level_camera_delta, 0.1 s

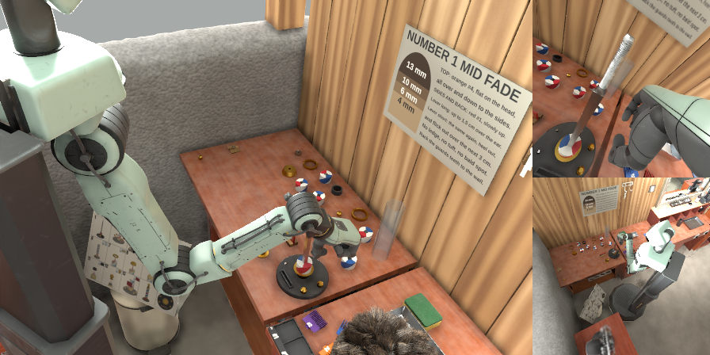R 221 898 771, -2 100 7, 93 -1 36, 18, tips 22 30 129, 23 82 130, 8 52 89, -13 49 79. Base. Camera 1836, 3 64 77, 100 -5 0

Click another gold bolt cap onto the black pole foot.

R530469545491481496501t500500500i500500500m500500499r500500500 B500500500
